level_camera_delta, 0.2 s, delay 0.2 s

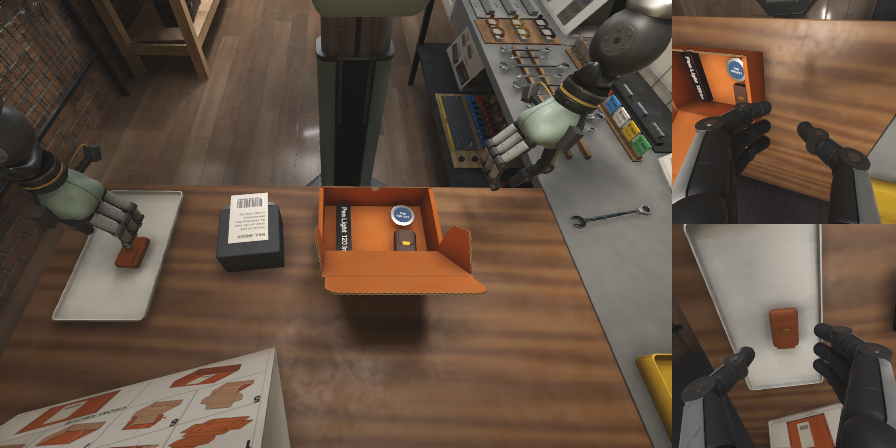R -415 511 292, 0 100 0, 100 0 -8, 66, tips 0 -43 145, 23 41 147, 0 41 147, -23 41 147. L 313 437 367, -25 96 -14, 97 24 -3, 29, tips 0 24 145, 23 -23 146, 0 -23 146, -23 -23 147. Base. Camera 612, 1 86 52, 100 -2 0

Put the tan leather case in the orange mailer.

R500556496500500500499t500500500i500500500m500500500r500501500 L500500500500500500501t500500500i500500500m500500500r500501500
